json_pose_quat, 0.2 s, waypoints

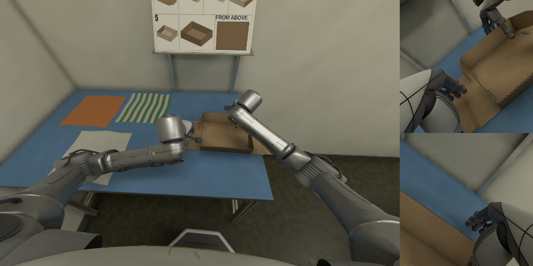R 735 -134 843, 3 0 -100, 100 -1 3, 104, tips 9 -10 133, 25 112 135, 6 113 135, -12 113 132. L 525 93 879, 0 0 -100, -99 10 0, 104, tips 9 10 133, 25 -113 135, 7 -112 135, -11 -113 132. Base. Head 5 50. Camera 132 7 1414, 64 6 -77, 9 -100 0
{"right": {"position": [0.735, -0.134, 0.843], "rotation": [0.012, 0.709, 0.705, 0.012], "gripper": 0.104, "thumb": [0.009, -0.010, 0.133], "index": [0.025, 0.112, 0.135], "middle": [0.006, 0.113, 0.135], "ring": [-0.012, 0.113, 0.132]}, "left": {"position": [0.525, 0.093, 0.879], "rotation": [0.001, -0.671, 0.742, -0.002], "gripper": 0.104, "thumb": [0.009, 0.010, 0.133], "index": [0.025, -0.113, 0.135], "middle": [0.007, -0.112, 0.135], "ring": [-0.011, -0.113, 0.132]}, "base": [0.000, 0.000, 0.000], "head": [0.086, 0.871]}

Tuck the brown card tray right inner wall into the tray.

{"right": {"position": [0.736, -0.134, 0.848], "rotation": [0.010, 0.704, 0.710, 0.009], "ring": [-0.011, 0.113, 0.131]}, "left": {"position": [0.544, 0.080, 0.894], "rotation": [0.000, -0.668, 0.744, 0.001], "index": [0.025, -0.112, 0.135], "ring": [-0.011, -0.114, 0.132]}, "base": [0.000, -0.001, 0.001], "head": [0.090, 0.859]}
